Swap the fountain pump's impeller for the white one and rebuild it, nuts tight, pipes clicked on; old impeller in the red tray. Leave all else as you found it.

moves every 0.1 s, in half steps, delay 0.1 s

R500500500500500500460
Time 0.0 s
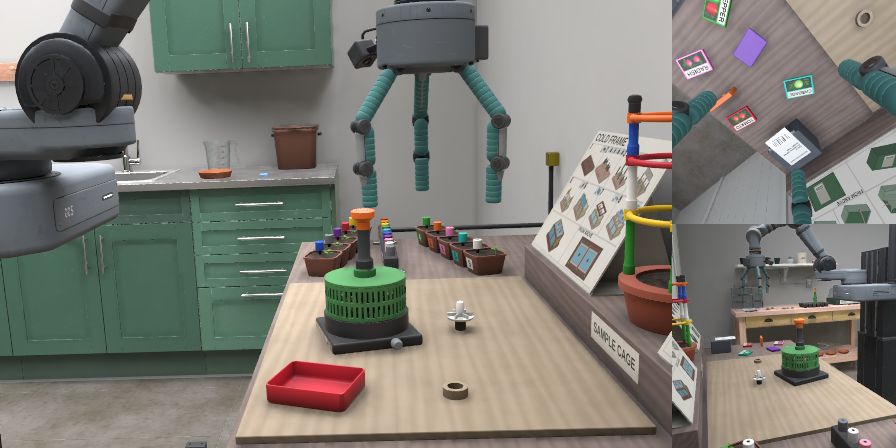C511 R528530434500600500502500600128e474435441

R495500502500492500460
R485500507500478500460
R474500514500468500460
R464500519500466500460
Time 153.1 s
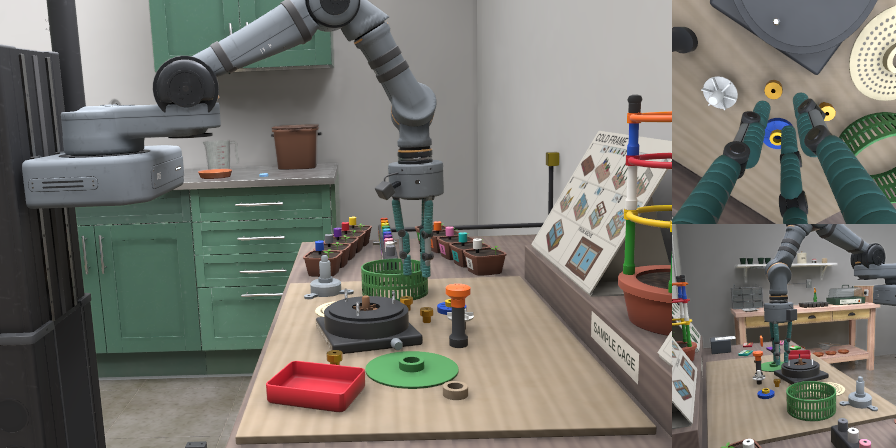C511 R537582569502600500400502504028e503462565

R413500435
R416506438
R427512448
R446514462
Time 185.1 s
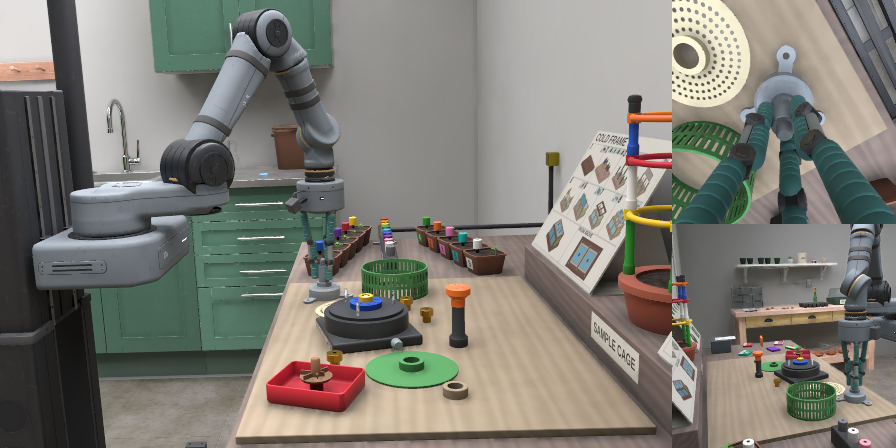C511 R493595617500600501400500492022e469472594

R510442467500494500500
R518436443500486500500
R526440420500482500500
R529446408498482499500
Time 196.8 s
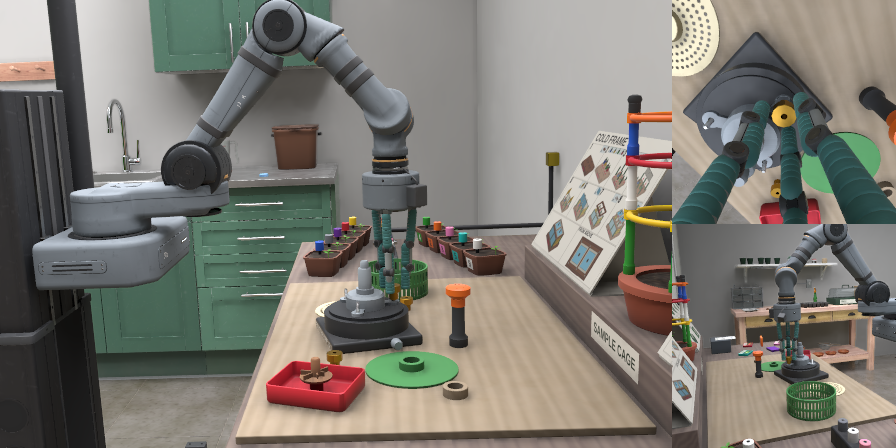C511 R526585555500600500598500522030e482472559

hold
R501502498
R500502500
hold
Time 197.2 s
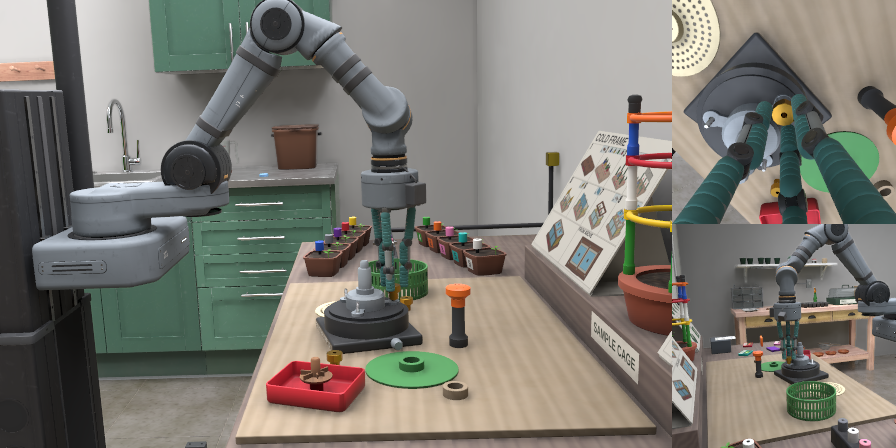C511 R526585555501600500598499522024e481472559

R500502500499500502495
hold
hold
R500502500500540500500
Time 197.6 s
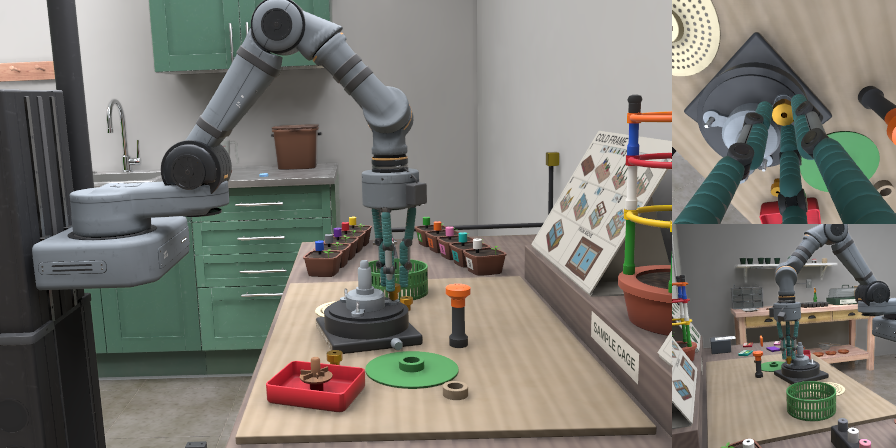C511 R526585555500600500598500522024e482472559

R500502500500582500500
R500502500500598500500
R500502500500602500500
R500502500500602500500
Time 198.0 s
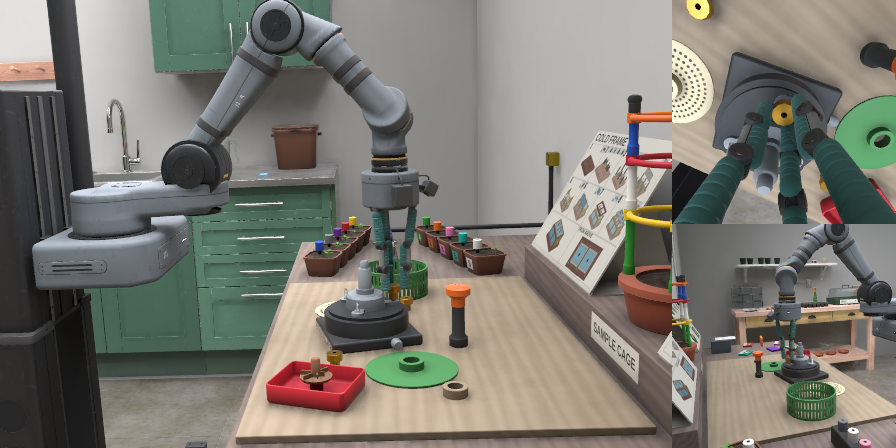C511 R526585555500600500594500465024e481472560

R500502500500600500500
R500502500500602500500
R500502500500600500500
R500502500500600500500
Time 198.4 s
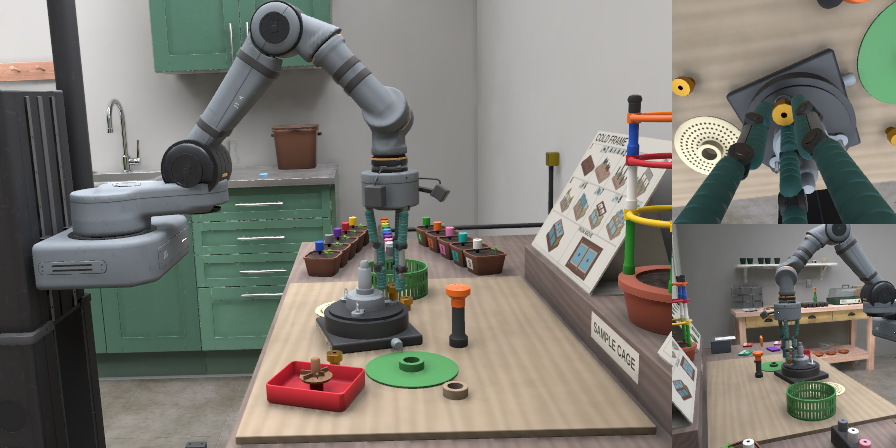C511 R526585555500600500544500410024e481473562

R500502500500594500510
R500502500500558500506
R500502500500520500500
hold
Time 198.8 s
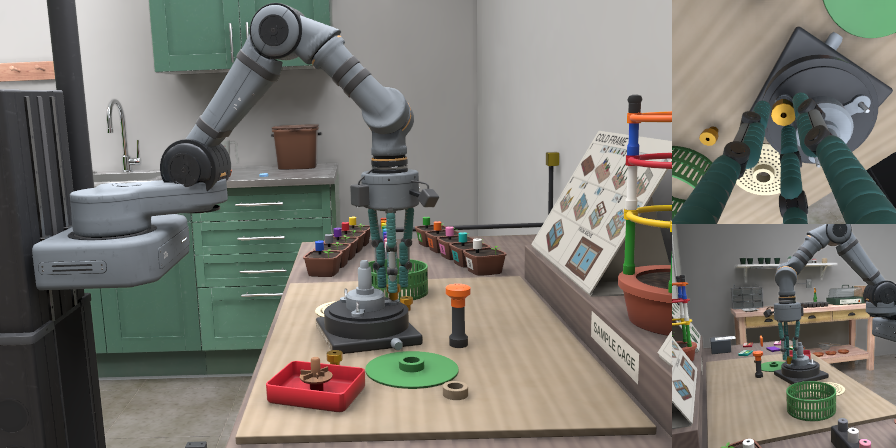C511 R526585555500600500492500400030e481474564

R500500500500492500500
R500500500500456500500
R500500500500416500500
R501500498500396500500
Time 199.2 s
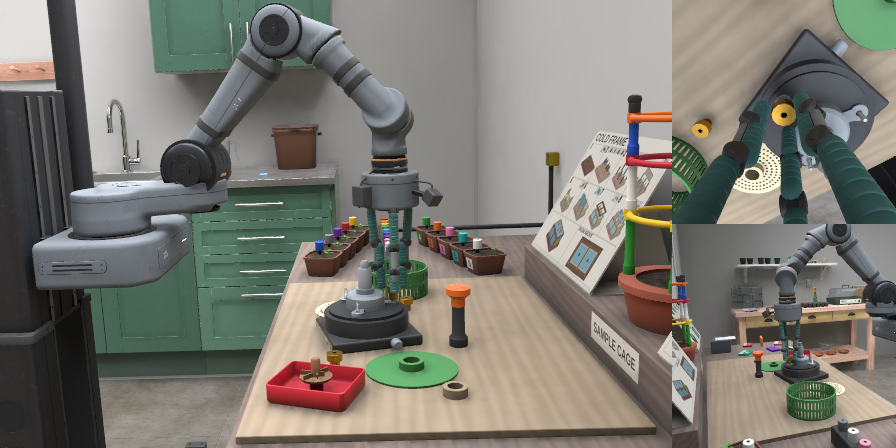C511 R526585555500600500514500401030e481474564

R500500500500392500500
R500500500500392500500
R500500500500394500500
R500500500500394500500
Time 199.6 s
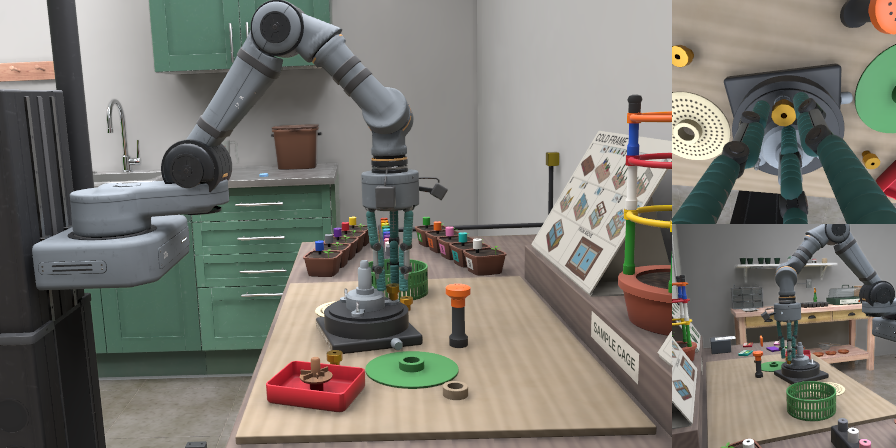C511 R526585555500600499581499442030e481473562

R500500500500392500500
R500498500500392500500
R500498500500394500500
R500500500500394500500
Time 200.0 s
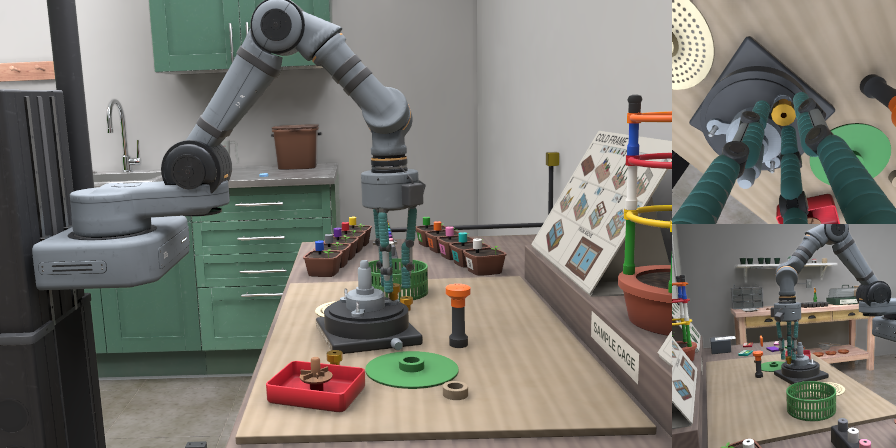C511 R526585555501600499598499519030e481472560

R500500500501392503500
R500500500501394503500
R500500500500394500500
R498500499501394498500
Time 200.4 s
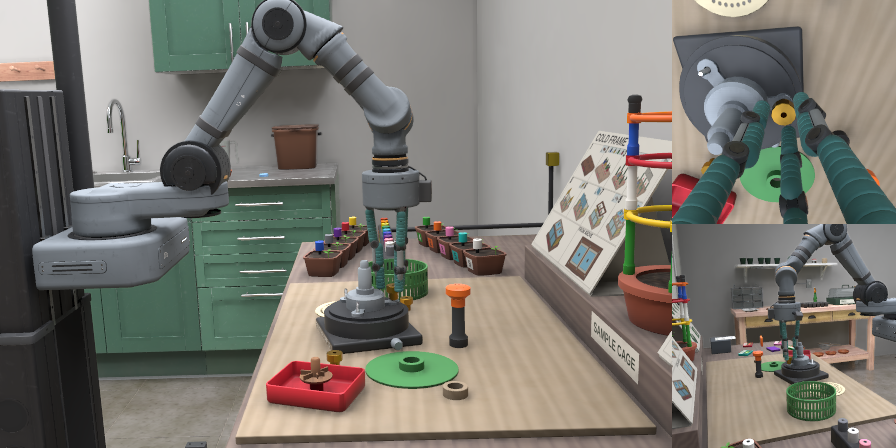C511 R526585555500600500555500584030e482472557

R498500499500392500500
R500500500500392500500
R502500501500394500500
R500500500500394500500
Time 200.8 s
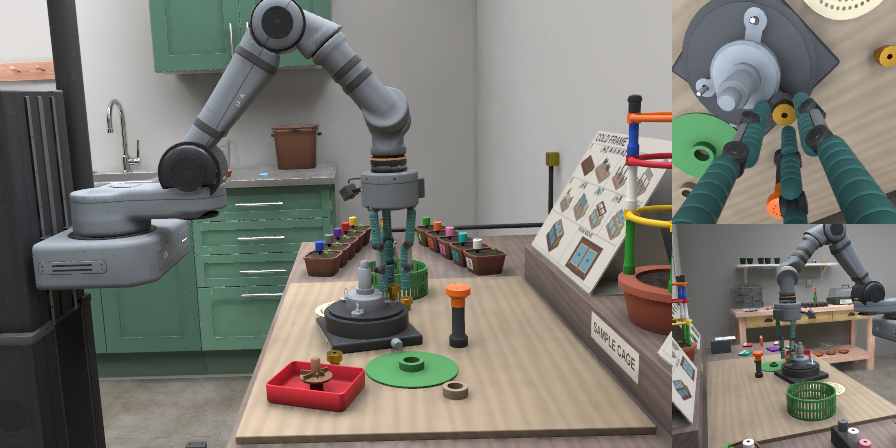C511 R526585555501600500477500597030e481472555

R500500500500392500500
R500500500499392502500
R500500500499394502500
R500500500500394500500
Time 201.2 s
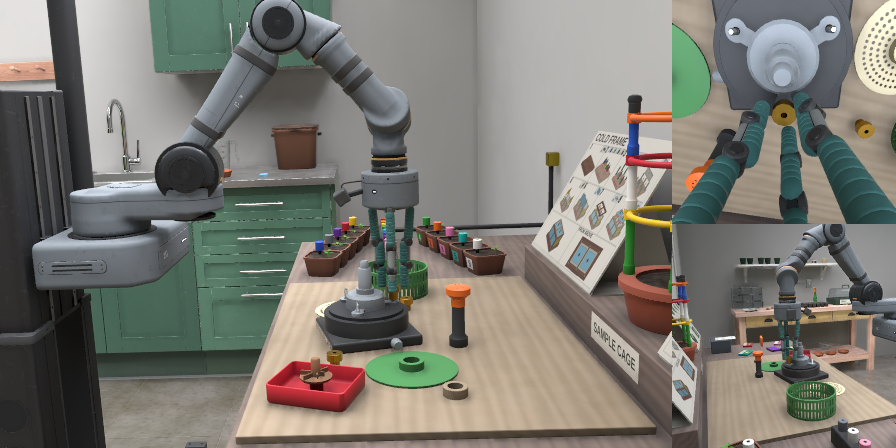C511 R526585555500600500414500550030e481472553

R500500500500392500500
R500500500500392500500
R500500500500392500500
R500500500500394500500
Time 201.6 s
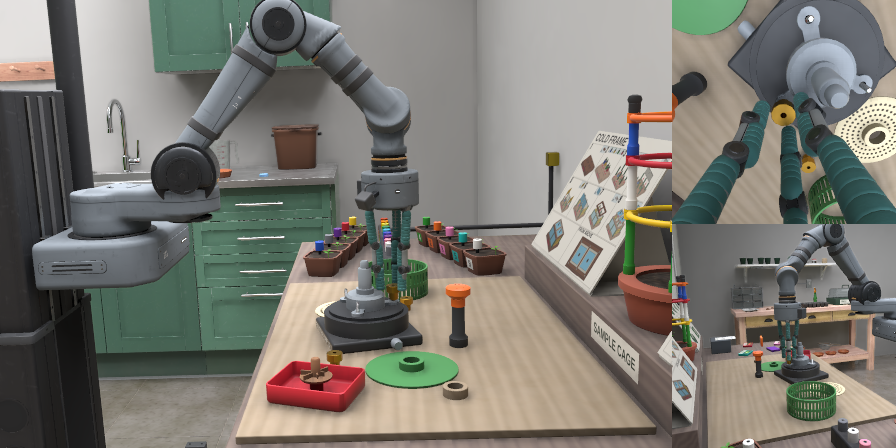C511 R526585555500600500404500472030e481473551

R500498500500400500500
R500498500500424500500
R500500500500450500490
R500502500500476500500
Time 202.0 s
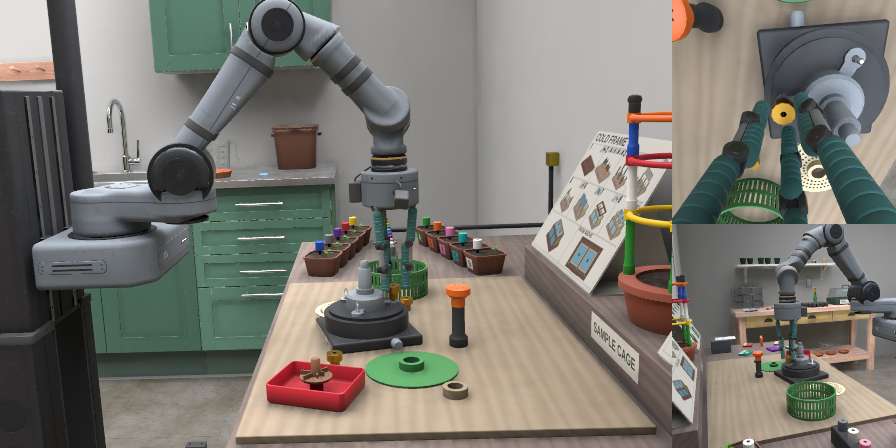C511 R526584555501600500441500419030e480473549

R500502500
hold
hold
R500502500502544501494
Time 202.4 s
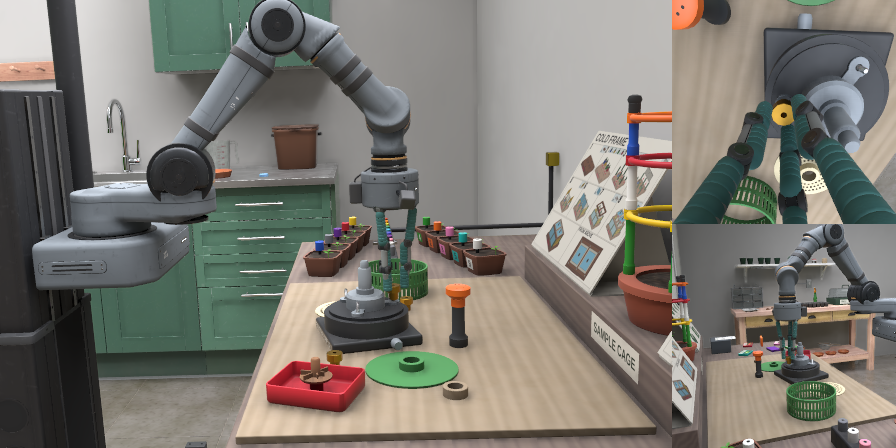C511 R526584555501600500446500416024e480473549

R500502500502588501500
R500502500499606502500
R500502500499608502500
R500502500502608501500
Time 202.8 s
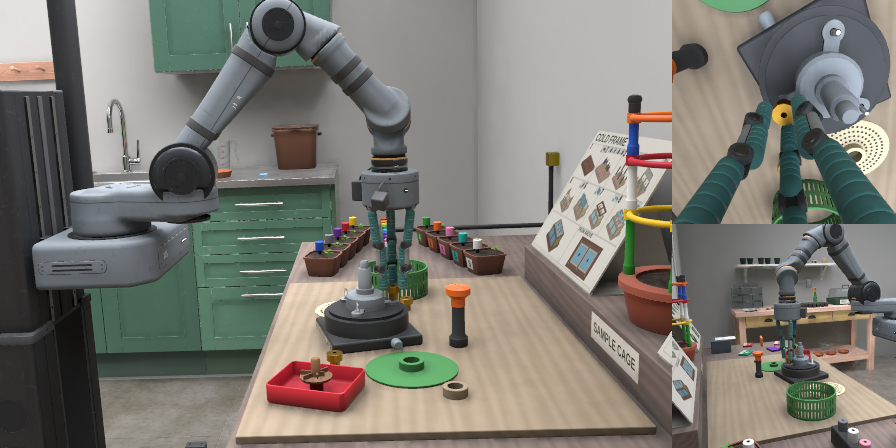C511 R526585555500600500407500463024e481473550

R500502500502606501500
R500502500500606500500
R500502500500606500500
R500502500502606501500
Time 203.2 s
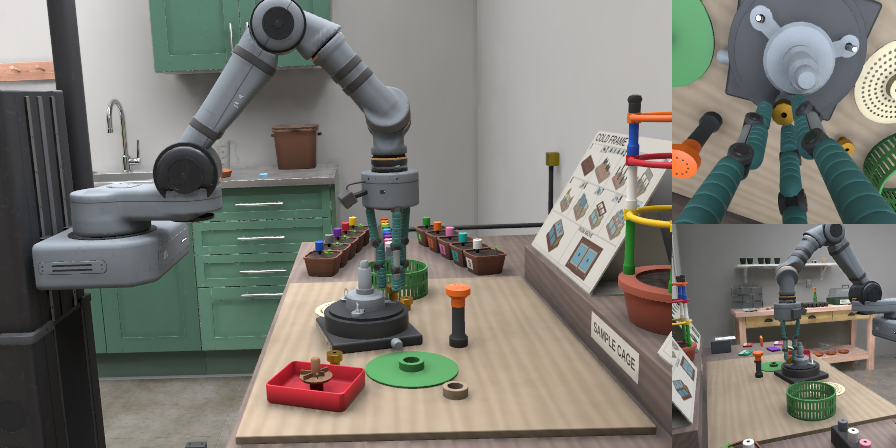C511 R526585555501600500409501541024e481472552

R500502500502606501500
R500502500500606500500
R500502500500606500500
R500502500500608500500
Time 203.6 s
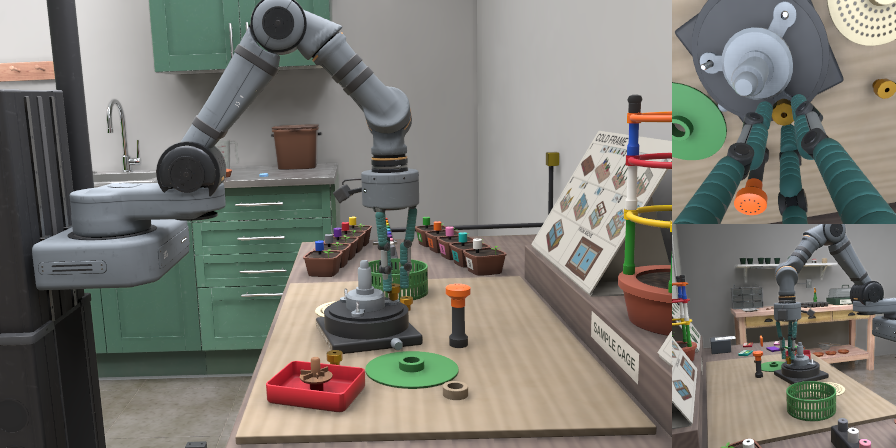C511 R526585555500600500465500594024e481472554

R500502500500606500500
R500502500501606498500
R500502500501606498500
R500502500500606500500
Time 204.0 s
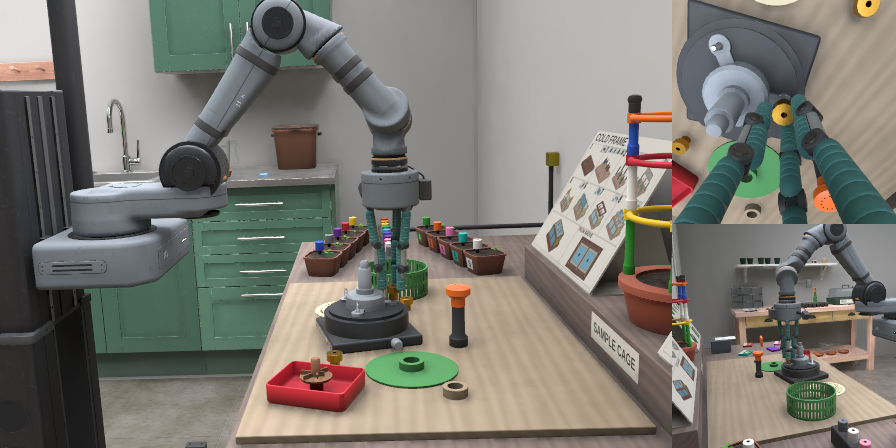C511 R526585555501600500544500590024e481472556

R500502500500606500500
R500502500500606500500
R500502500500606500500
R500502500500606500500
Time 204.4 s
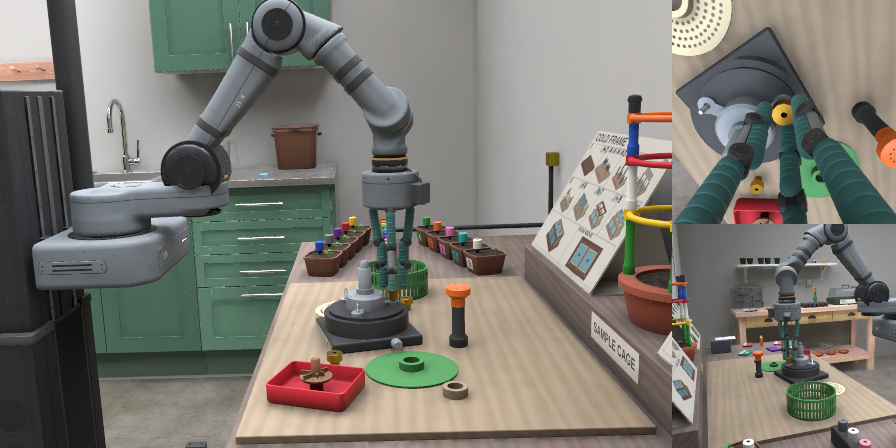C511 R526585555500600500595500532024e482472558

R500502500500606500500
R500502500500604500500
R500502500500606500500
R500502500500606500500
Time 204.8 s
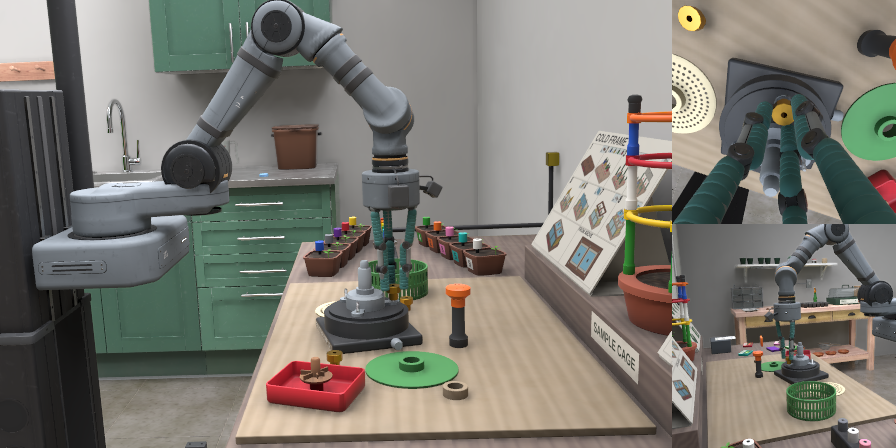C511 R526585555500600500589500454024e482473561

R500502500500606500500
R500502500500606500500
R500502500500598500510
R500502500500562500506
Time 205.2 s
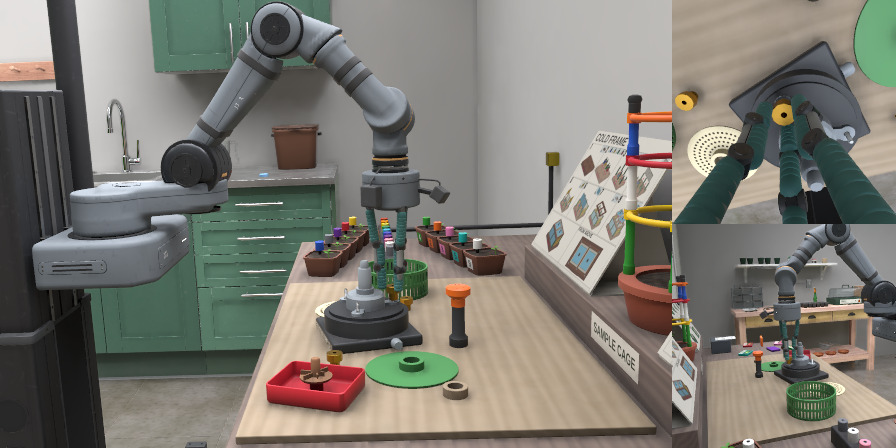C511 R526585555500600500530500405024e481473563

R500502500500522500500
hold
R500500500501492498500
R500498500501454498500
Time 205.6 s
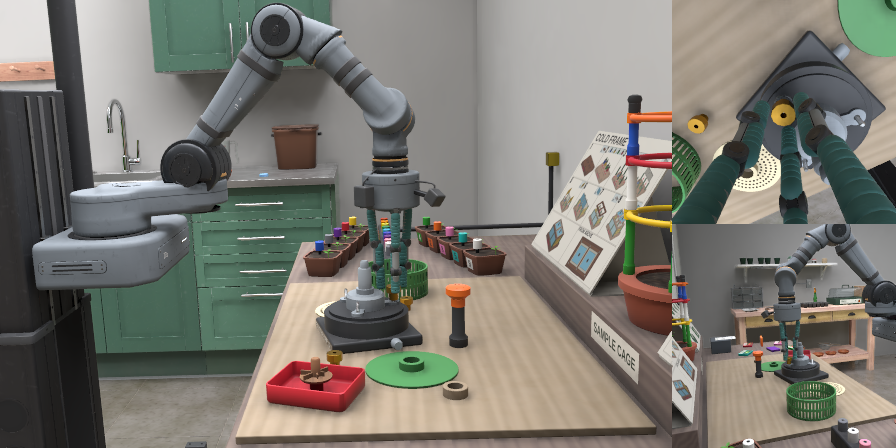C511 R526585555500600500512500401030e481474563

R500498500500414500500
R500500500500396500500
R500502500500392500500
R500500500500390500500
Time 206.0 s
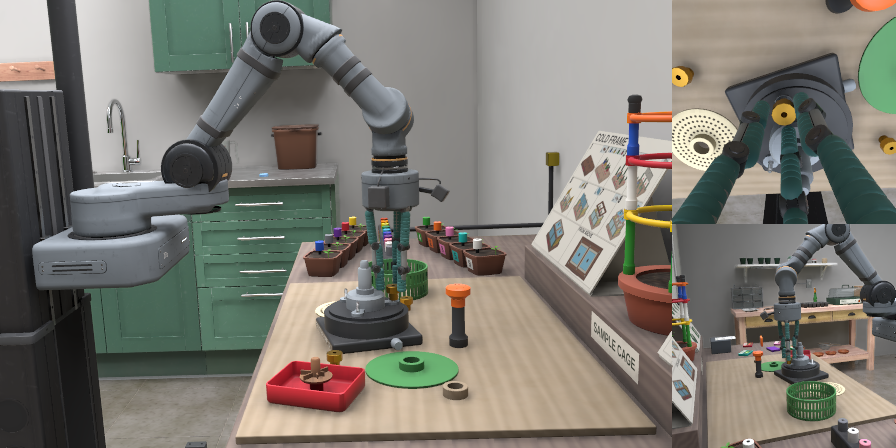C511 R526585555500600500569500427030e481473562

R500500500500392500500
R500500500500392500500
R500500500500392500500
R500498500500392500500
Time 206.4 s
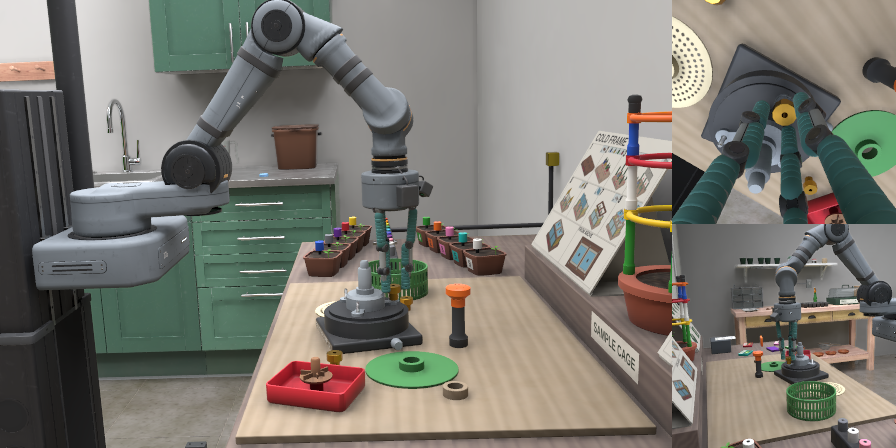C511 R526585555500600499600500501030e482472560

R500498500500392500500
R500500500500392500500
R500502500502392501500
R500500500502392501500
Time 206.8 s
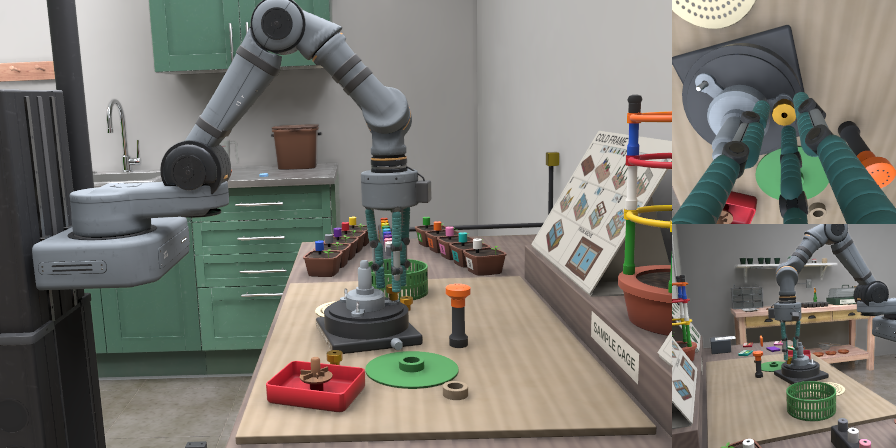C511 R526585555501600499568500574030e481472558

R501500498500392500500
R500500500500392500500
R500500500500392500500
R500500500500392500500
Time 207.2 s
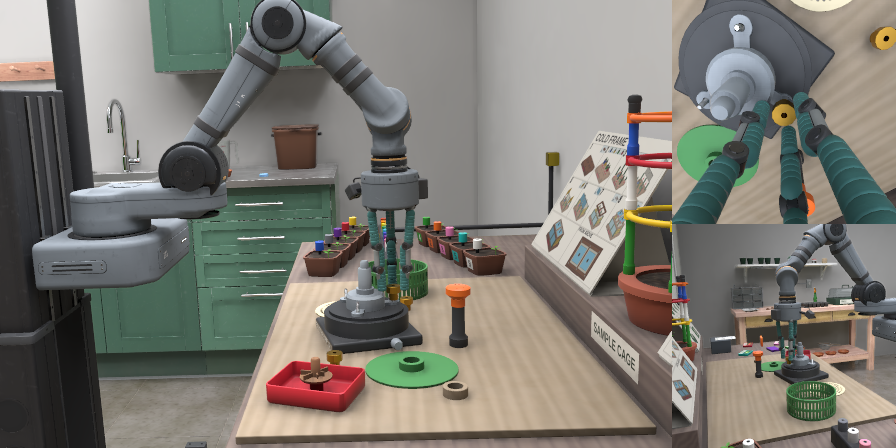C511 R526585555501600500493500600030e481472555

R500500500500392500500
R500500500500394500500
R500500500500392500500
R500500500500392500500
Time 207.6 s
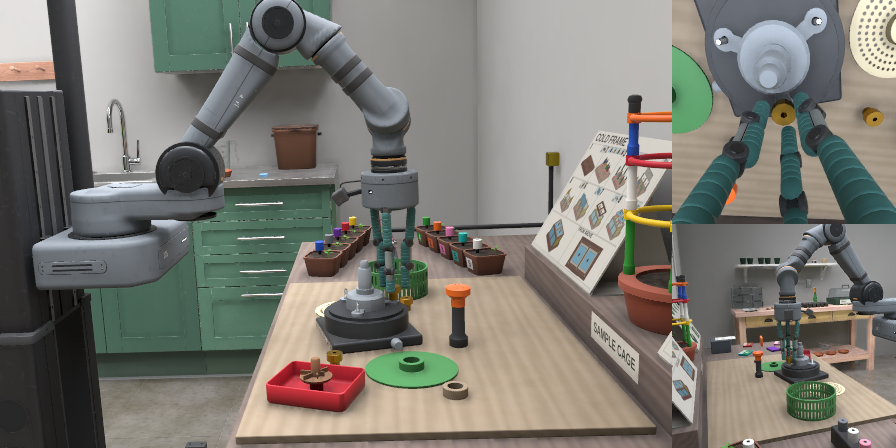C511 R526585555501600500423501563030e481472553

R500500500499392502500
R500498500499392502500
R500498500500390500500
R500500500500390500500
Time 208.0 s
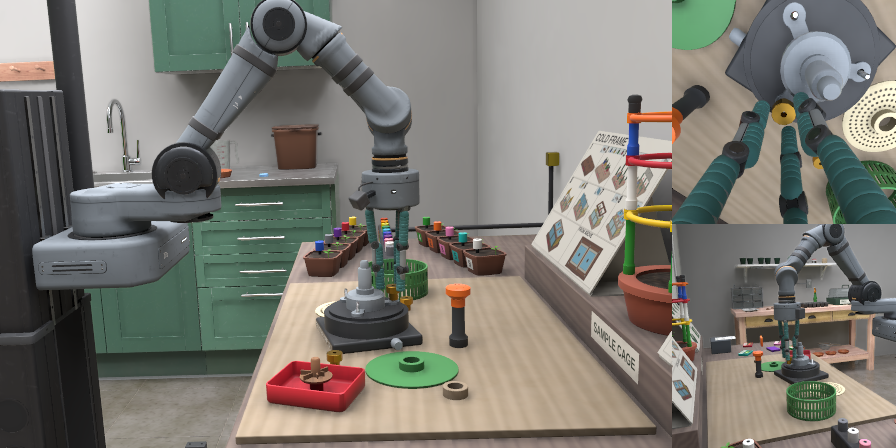C511 R526585555500600500401500487030e481473551

R500500500500392500500
R500500500500394500500
R500500500500398500500
R500500500500420500500
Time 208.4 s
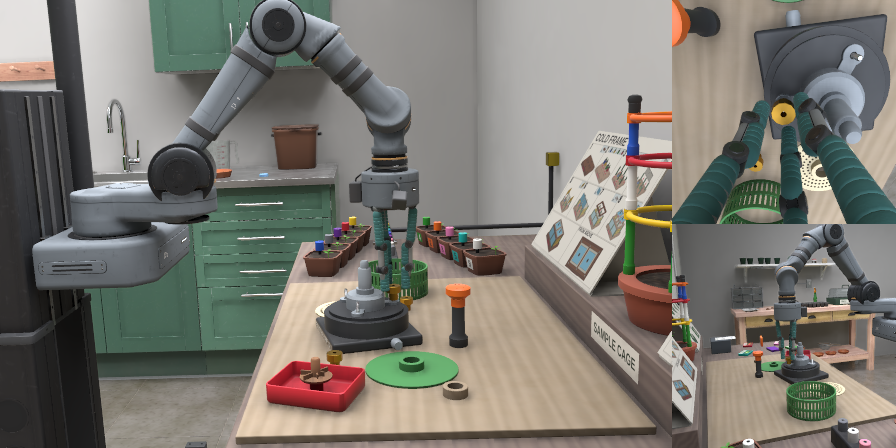C511 R526585555500600500441500419030e481473550

R500500500500450500490
R500502500500478500500
hold
hold
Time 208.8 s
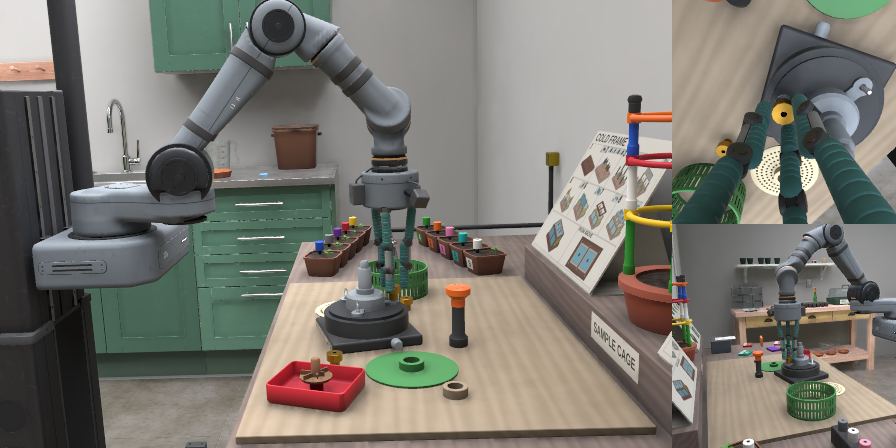C511 R526585555500600500471500404025e481474549

hold
R500502500500500500495
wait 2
R500502500502544501500
R500502500502586501500
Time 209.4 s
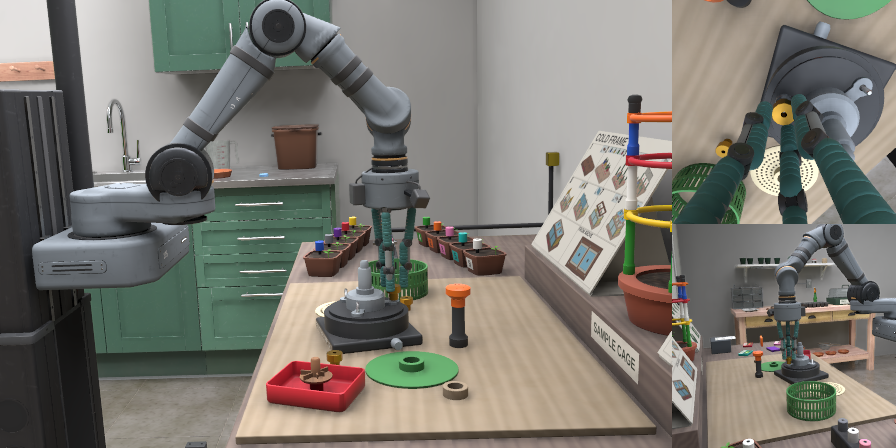C511 R526585555500600500470500404024e481474549

R500502500500602500500
R500502500500604500500
R500502500500604500500
R500502500500604500500
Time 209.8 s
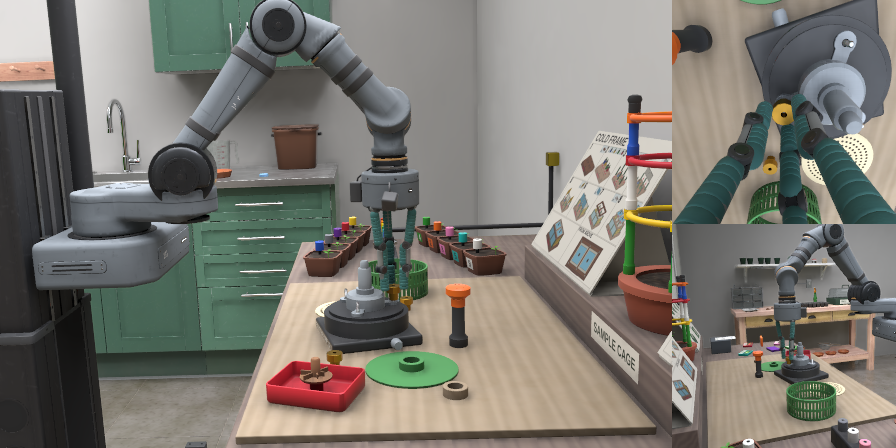C511 R526585555500600500416500446024e481473550

R500500500500604500500
R500500500500604500500
R500500500502604501500
R500500500500602500500
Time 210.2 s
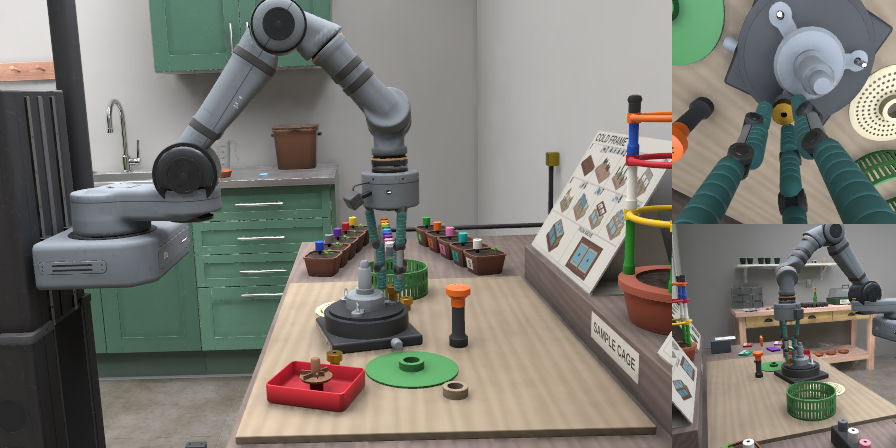C511 R526585555500600500402500522024e481473552

R500500500500602500500
R500500500500604500500
R500500500500604500500
R500500500501604498500
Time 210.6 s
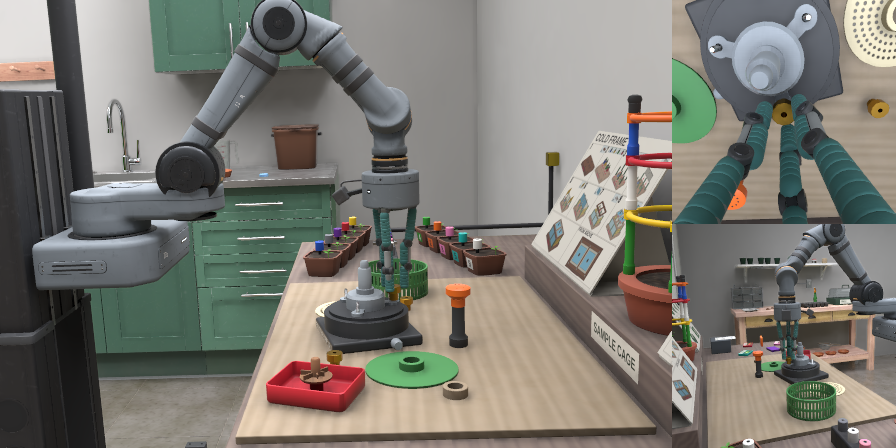C511 R526585555500600500446500584024e481472553

R500500500501602498500
R500500500500604500500
R500500500500604500500
R500500500500604500500
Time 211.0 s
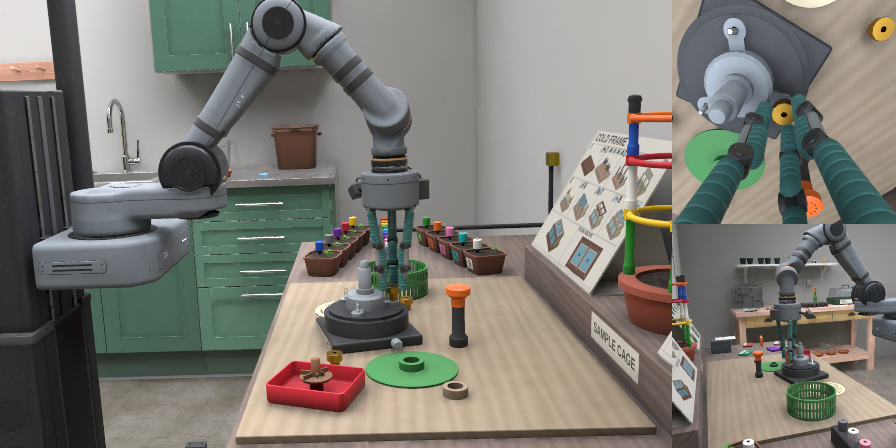C511 R526585555501600499521500598024e482472556

R500500500500602500500
R500500500500602500500
R500500500501604498500
R500500500501604498500
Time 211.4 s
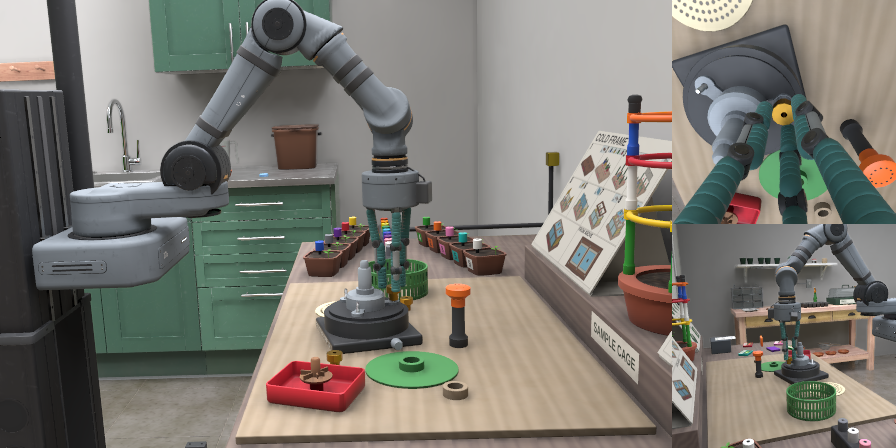C511 R526585555500600499583500555024e482472558

R500500500500604500500
R500500500500602500500
R500500500500602500500
R500500500500604500500
